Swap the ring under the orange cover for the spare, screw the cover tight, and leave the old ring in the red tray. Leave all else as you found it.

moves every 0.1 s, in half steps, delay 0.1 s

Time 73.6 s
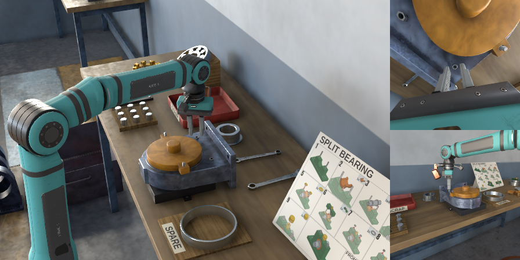C530 R490728648500600500403500523024

R445430425500590500540
R427464399500620500532
R417488386500634500500
R426506398499622498500
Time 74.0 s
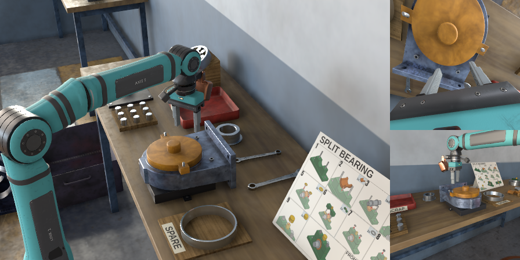C530 R482719637500600501424499565066

R443528423499592499500
R464546452498558499500
R483556476
R491548490499512502500
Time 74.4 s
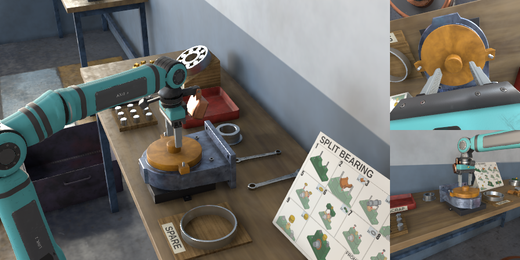C530 R473724625500600500465500594066

hold
R498510499500500500460
R498500499500500500460
R498498499500500500460
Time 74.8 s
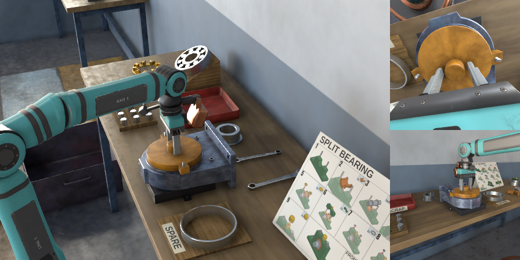C530 R472729624500600500468500595048

R498498499500500500460
R498498499500500500490
R498498499500500500490
R498498499500500500490
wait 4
R498490499
R498478499
R498462499
R499444497
R499422497
